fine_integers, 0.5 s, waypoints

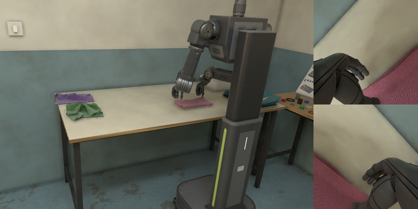R 429 -97 49, -17 0 -98, 98 1 -17, 46, tips 12 10 104, 17 68 106, 3 69 105, -10 69 102, -23 71 91. L 426 88 48, -17 0 -98, -98 0 17, 45, tips 12 -11 104, 18 -68 105, 3 -68 105, -11 -69 102, -23 -71 92. Base. Camera -1080 1047 658, 83 -43 -36, -44 -90 6
42857,-9670,4859,-21257,-21375,1878,4568,1234,1015,10441,1745,6814,10562,320,6871,10526,-1043,6858,10234,-2312,7087,9148,42575,8795,4790,21323,-21294,-1912,4518,1245,-1053,10449,1788,-6823,10532,332,-6838,10549,-1098,-6854,10223,-2301,-7063,9166,0,0,0

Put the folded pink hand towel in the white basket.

42491,-9179,4794,-21355,-21475,1679,4588,1246,989,10440,1741,6834,10562,325,6820,10524,-1040,6878,10236,-2310,7104,9145,42145,7860,4660,21390,-21364,-1706,4545,1257,-1026,10448,1784,-6843,10533,336,-6844,10545,-1095,-6873,10225,-2293,-7072,9165,-2,22,1
